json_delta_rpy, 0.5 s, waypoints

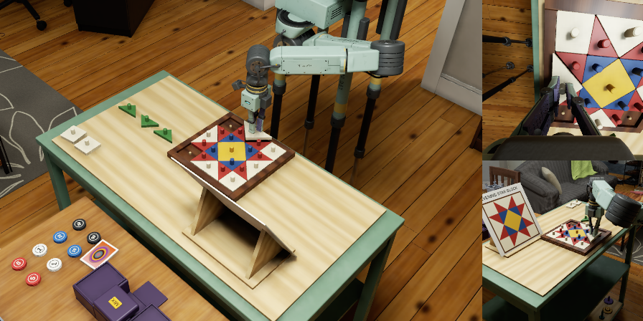R 501 76 896, 0 0 -100, 100 9 0, 10. Base. Camera 1541 945 2038, -54 -48 -69, -68 73 3

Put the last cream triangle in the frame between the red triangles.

{"arm": {"position": {"x": 1.4, "y": -0.3, "z": -9.3}, "rotation": {"roll": 0.0, "pitch": 0.0, "yaw": -0.5}, "grip": 0.06}, "base": {"forward": -0.1, "left": 0.0, "turn_left": 0.0}}
